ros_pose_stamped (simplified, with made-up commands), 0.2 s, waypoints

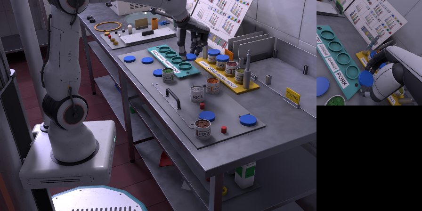R 505 414 109, -1 1 -100, 66 75 0, 51, tips 21 31 176, 33 103 178, 9 104 177, -15 60 82, -31 58 74. Camera 378 -976 722, -1 85 -53, 100 -2 -5
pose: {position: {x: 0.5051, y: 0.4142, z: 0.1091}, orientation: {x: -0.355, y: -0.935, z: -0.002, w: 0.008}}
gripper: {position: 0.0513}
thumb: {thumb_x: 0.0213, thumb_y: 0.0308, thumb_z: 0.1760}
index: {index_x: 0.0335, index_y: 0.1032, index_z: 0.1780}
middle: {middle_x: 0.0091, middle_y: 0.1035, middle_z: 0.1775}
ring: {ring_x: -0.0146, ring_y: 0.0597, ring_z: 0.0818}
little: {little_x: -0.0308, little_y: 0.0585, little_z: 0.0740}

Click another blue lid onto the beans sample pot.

pose: {position: {x: 0.5570, y: 0.4082, z: 0.1105}, orientation: {x: -0.416, y: -0.910, z: 0.000, w: 0.002}}
gripper: {position: 0.0368}
thumb: {thumb_x: 0.0216, thumb_y: 0.0355, thumb_z: 0.1754}
index: {index_x: 0.0334, index_y: 0.1004, index_z: 0.1777}
middle: {middle_x: 0.0091, middle_y: 0.1020, middle_z: 0.1772}
ring: {ring_x: -0.0148, ring_y: 0.0600, ring_z: 0.0818}
little: {little_x: -0.0301, little_y: 0.0583, little_z: 0.0742}
